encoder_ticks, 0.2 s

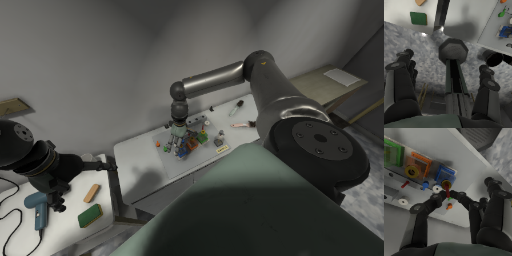R joints 83 52 -105 109 -68 -6 29, 456 -240 158, -3 10 -99, -45 89 10, 2, tips 0 -11 144, 23 77 145, 0 9 146, -23 76 145. L joints 122 33 -107 131 -73 21 -83, 391 124 381, 0 0 -100, 0 -100 0, 126, tips 0 76 145, 23 -74 147, 0 -74 147, -23 -74 147. Torso joints 881. Base. Head -39 53. Camera 113 -47 800, 46 -38 -80, -63 -78 0
2991,2635,856,3286,1274,1977,2378,2,0,-11,144,23,77,145,0,9,146,-23,76,145,3438,2428,831,3541,1214,2285,1104,126,0,76,145,23,-74,147,0,-74,147,-23,-74,147,881,0,0,2048,1605,2652

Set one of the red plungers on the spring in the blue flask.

2984,2632,853,3280,1281,1972,2373,0,0,2,139,23,76,146,0,-12,135,-23,76,146,3438,2428,831,3541,1214,2285,1103,126,0,76,145,23,-74,147,0,-74,147,-23,-74,147,881,0,0,2048,1605,2652
